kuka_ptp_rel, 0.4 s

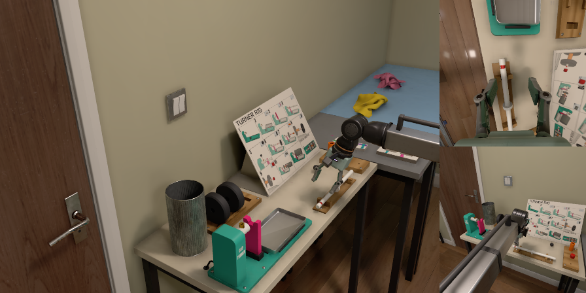R joints -2 93 126 141 9 -73 -88, 851 59 95, 33 15 -93, 94 -4 33, 60. Torso joints 583. Camera 296 1297 915, 56 -70 -45, -79 -61 -5

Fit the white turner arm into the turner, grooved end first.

PTP_REL {A1 4.64, A2 -2.20, A3 -9.1, A4 -9.6, A5 -4.07, A6 4.77, A7 -4.91}
